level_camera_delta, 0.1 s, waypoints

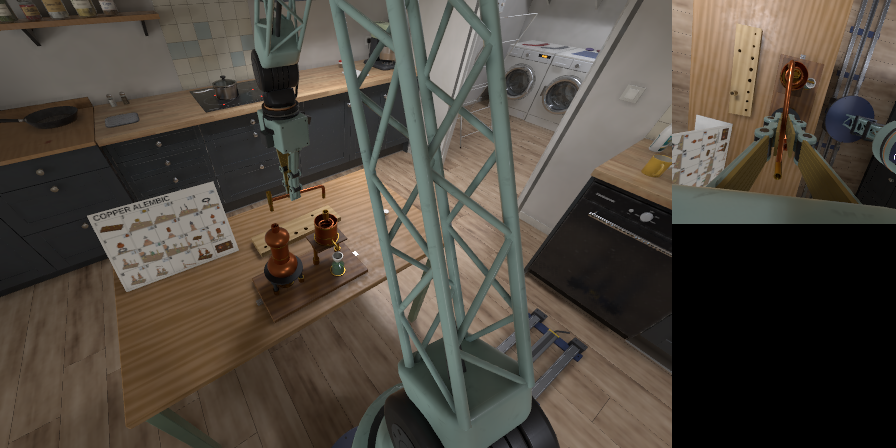R -131 511 697, 2 100 1, 61 0 -79, 9. Base. Camera 898, 0 68 73, 100 0 0

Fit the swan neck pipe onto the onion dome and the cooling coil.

R505522482499505501491 B500500500
